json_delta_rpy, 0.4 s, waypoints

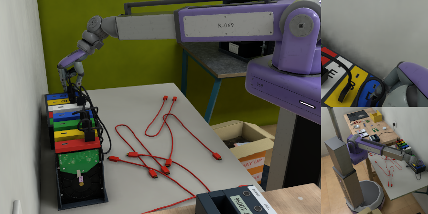R 482 -579 106, 9 18 -98, 96 -29 3, 1, tips 13 33 122, 16 66 122, 7 32 70, -8 29 63, -17 31 56. Base. Camera 911 569 604, -52 -74 -43, -82 57 2

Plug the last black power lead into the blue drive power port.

{"arm": {"position": {"x": -0.2, "y": 3.8, "z": -2.6}, "rotation": {"roll": 0.0, "pitch": 0.1, "yaw": -1.3}, "grip": 0.00, "thumb": {"thumb_x": 7.0, "thumb_y": 35.0, "thumb_z": -18.0}, "index": {"index_x": 6.9, "index_y": -37.3, "index_z": -15.9}, "middle": {"middle_x": 0.0, "middle_y": 0.0, "middle_z": 0.1}, "ring": {"ring_x": 0.2, "ring_y": 0.2, "ring_z": -0.6}, "little": {"little_x": 0.3, "little_y": 0.2, "little_z": 1.2}}, "base": {"forward": -0.1, "left": 0.1, "turn_left": 0.0}}
